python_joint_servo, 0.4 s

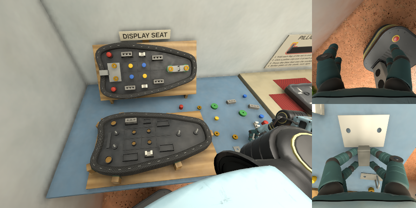R joints 94 128 -129 90 -93 54 -22, 105 -633 815, 0 0 -100, -97 24 0, 25, tips 19 -21 130, 19 21 130, -19 21 130, -19 -21 130. L joints -21 28 -41 52 -163 18 -30, 63 318 485, 0 0 -100, 48 -88 0, 112, tips 19 66 131, 19 -66 131, -19 -66 131, -19 66 131. Torso joints 756. Base. Head -29 50. Camera 117 -39 1452, 56 -31 -77, -48 -88 0
right.servo_j([1.644, 2.230, -2.254, 1.574, -1.630, 0.944, -0.379])
right.gripper.move(0.025)
right.move_thumb(0.019, -0.021, 0.130)
right.move_index(0.019, 0.021, 0.130)
right.move_middle(-0.019, 0.021, 0.130)
right.move_ring(-0.019, -0.021, 0.130)
left.servo_j([-0.367, 0.488, -0.720, 0.900, -2.840, 0.319, -0.519])
left.gripper.move(0.112)
left.move_thumb(0.019, 0.066, 0.131)
left.move_index(0.019, -0.066, 0.131)
left.move_middle(-0.019, -0.066, 0.131)
left.move_ring(-0.019, 0.066, 0.131)
torso.move(0.756)
base.move(0.000, 0.000, 0.000)
head.move(-0.501, 0.872)

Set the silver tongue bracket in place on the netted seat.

right.servo_j([1.644, 2.230, -2.253, 1.576, -1.631, 0.944, -0.379])
right.gripper.move(0.006)
right.move_thumb(0.019, 0.016, 0.107)
right.move_index(0.019, -0.030, 0.088)
right.move_middle(-0.019, -0.030, 0.088)
right.move_ring(-0.019, 0.030, 0.088)
